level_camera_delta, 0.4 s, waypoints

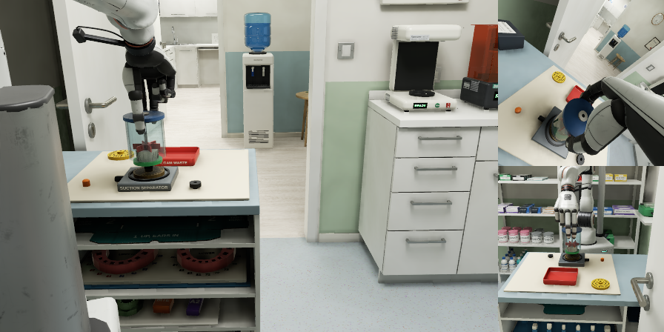R -258 226 1022, 0 100 0, -4 0 100, 85, tips 21 12 177, 34 119 178, 9 118 178, -14 57 85, -30 57 76. Base. Camera 397, 0 32 95, 100 1 0

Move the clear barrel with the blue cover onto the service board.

R510410500499500500486t500514500i499493500m500493499r500501495l500501496 B500500500
